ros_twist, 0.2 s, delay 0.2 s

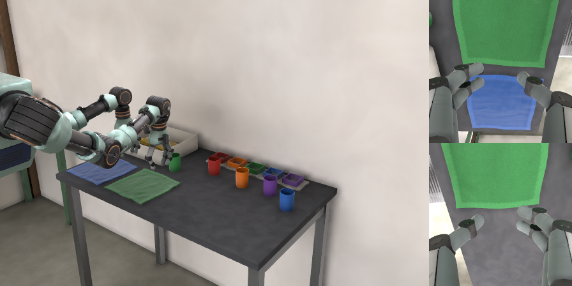R 634 -88 127, 0 6 -100, 100 -3 0, 46, tips 0 -32 146, 12 31 147, -12 31 147. L 638 94 127, 0 -6 -100, -100 2 0, 46, tips 0 32 145, 12 -31 146, -12 -31 147. Base. Camera -451 -1193 844, 73 56 -38, 61 -79 -1

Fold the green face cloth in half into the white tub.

right_twist: {linear: {x: -0.003, y: 0.000, z: -0.037}, angular: {x: 0.00, y: 0.00, z: 0.00}}
right_gripper: {position: 0.046}
right_thumb: {thumb_x: 0.000, thumb_y: 0.000, thumb_z: 0.000}
right_index: {index_x: 0.000, index_y: 0.000, index_z: 0.000}
right_middle: {middle_x: 0.000, middle_y: 0.000, middle_z: 0.000}
left_twist: {linear: {x: -0.002, y: -0.001, z: -0.038}, angular: {x: 0.00, y: 0.00, z: 0.00}}
left_gripper: {position: 0.046}
left_thumb: {thumb_x: 0.000, thumb_y: 0.000, thumb_z: 0.000}
left_index: {index_x: 0.000, index_y: 0.000, index_z: 0.000}
left_middle: {middle_x: 0.000, middle_y: 0.000, middle_z: 0.000}
cmd_vel: {linear: {x: 0.000, y: 0.000}, angular: {z: 0.00}}
